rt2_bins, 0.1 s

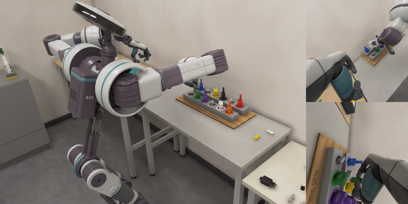R 784 94 142, 54 -54 -64, 73 68 4, 4, tips 25 39 133, 27 72 136, 9 56 78. L 533 395 327, 0 1 -100, -97 26 0, 15, tips 24 -33 133, 26 -82 135, 9 -55 92. Base. Camera -432 -1093 1008, 49 72 -50, 79 -61 -9

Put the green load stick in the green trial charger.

0 128 128 128 128 128 128 255 128 128 128 128 128 128 128 128 128 128 128 128 128 128 128 222 128 128 128 128 128 128 128 128 128 128 128 128
